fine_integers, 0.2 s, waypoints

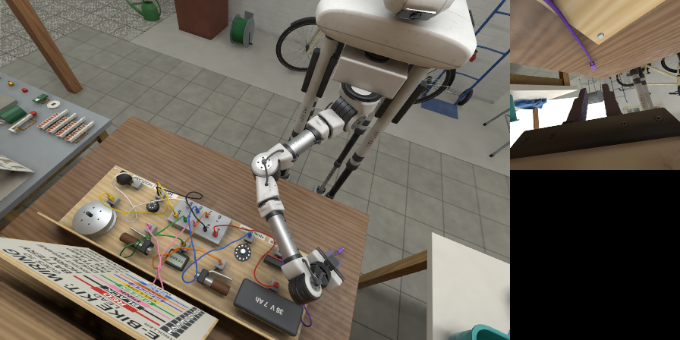R 664 133 890, -71 41 -58, -50 -86 0, 27. Base. Camera 969 -93 1658, -54 -16 -83, -40 91 9
66371,13259,88993,-25050,6763,13001,2691,0,0,0

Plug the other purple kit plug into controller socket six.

66366,13260,87201,-25101,6794,12902,2690,-5,-13,0
